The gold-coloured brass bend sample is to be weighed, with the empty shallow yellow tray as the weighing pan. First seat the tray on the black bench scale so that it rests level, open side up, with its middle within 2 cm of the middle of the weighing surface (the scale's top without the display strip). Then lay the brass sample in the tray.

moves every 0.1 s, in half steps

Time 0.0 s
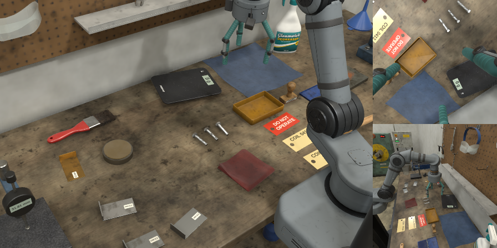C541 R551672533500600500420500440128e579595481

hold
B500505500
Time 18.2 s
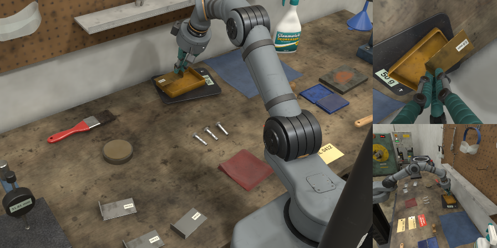C541 R505705561476593528423499436006e543623487

R544544550503508500500
R524550530
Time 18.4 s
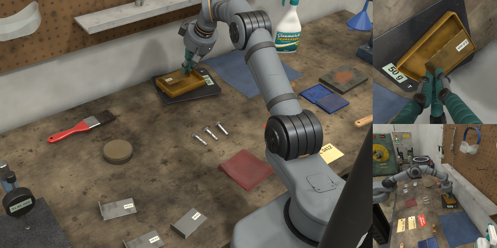C541 R509708566477593529421500439006e546628491

R509546513
R501534504
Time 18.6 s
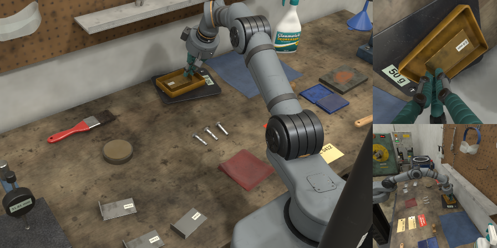C541 R511715569477593529421500439006e546631493

R499516498
R500504497
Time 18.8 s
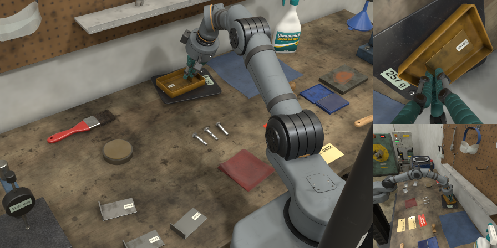C541 R511717569477593530421500439006e546632493

hold
hold
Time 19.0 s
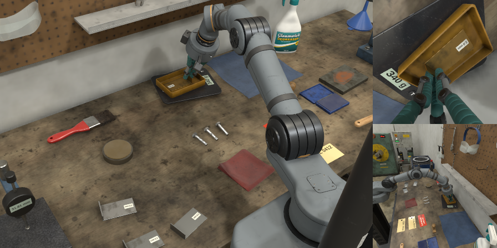C541 R511717569477593530421500439006e546632493

R500500500500500500524
R500498500
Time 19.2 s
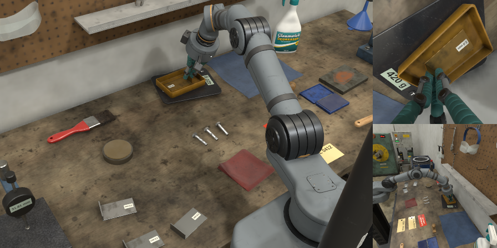C541 R511717569477593530421500439006e546632493

hold
R499492498
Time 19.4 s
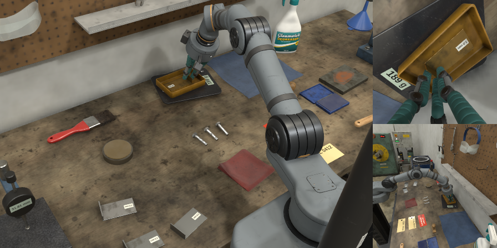C541 R511716569477593530421500439017e546632493

R503470495
R509444486
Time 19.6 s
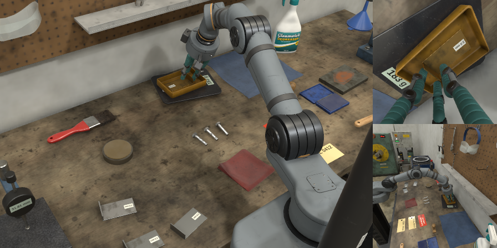C541 R511714568477593530421500439030e547630492

R525424470
R537418451
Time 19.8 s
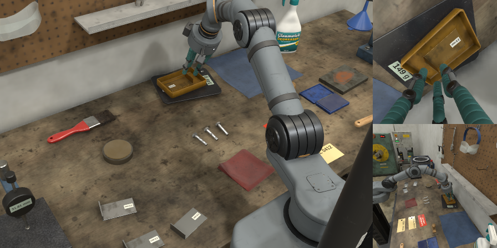C541 R514706566477592530421500439030e548622489

R545424442
R545434439
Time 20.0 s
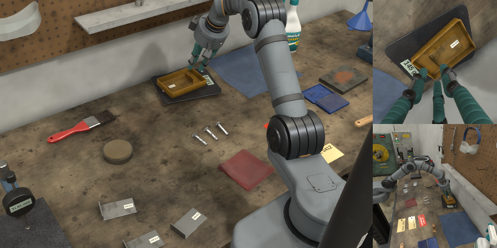C541 R518697559477592531421500439030e552612483

R539448447
R531462459
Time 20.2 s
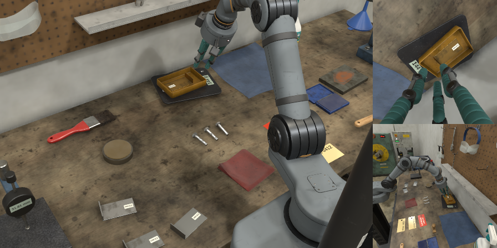C541 R522691554477592531421500439030e556605477

R517480477
R506494492
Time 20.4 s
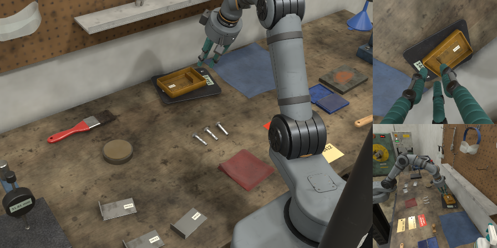C541 R524689551477592531421500439030e557602474

hold
hold
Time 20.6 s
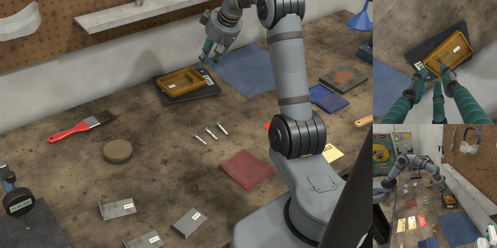C541 R525689551477592530421500439030e557602474

hold
hold
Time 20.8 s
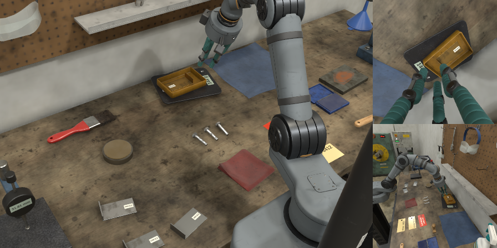C541 R525689551477593530421500439030e557603474

hold
hold
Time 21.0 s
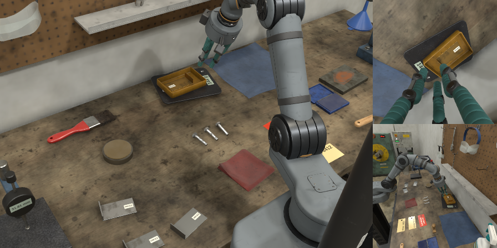C541 R525689551477593530421500439030e557603474

hold
hold
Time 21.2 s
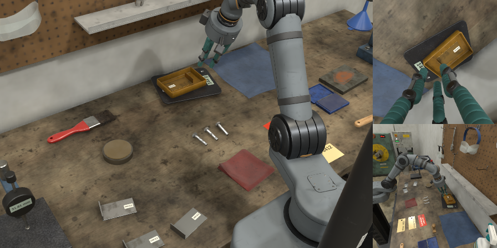C541 R525689551477593530421500439030e557603474

hold
hold
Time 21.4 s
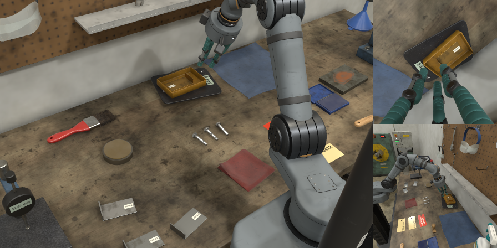C541 R525689551477593530421500439030e557603474

done
